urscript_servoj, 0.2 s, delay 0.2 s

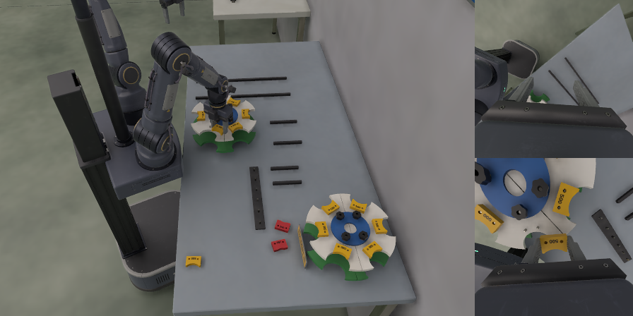R joints -34 21 -19 127 -20 41 2, 336 -140 989, 0 -1 -100, 49 -87 1, 50. L joints 20 0 8 86 -20 90 -80, 365 387 1222, 0 1 -100, 92 39 0, 81. Torso joints 576. Base. Camera -81 -1185 2036, 29 61 -74, 90 -44 -1
servoj([-0.5999, 0.3593, -0.3330, 2.2081, -0.3492, 0.7215, 0.0430]) # right
rq_move(140) # right
servoj([0.3428, -0.0022, 0.1381, 1.4934, -0.3481, 1.5759, -1.3877]) # left
rq_move(67) # left
set_torso([0.576])
set_base([0.000, 0.000, 0.0000])

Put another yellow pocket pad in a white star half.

servoj([-0.6945, 0.4678, -0.2777, 2.1976, -0.3135, 0.6719, 0.0641]) # right
rq_move(167) # right
set_base([0.000, 0.000, 0.0003])
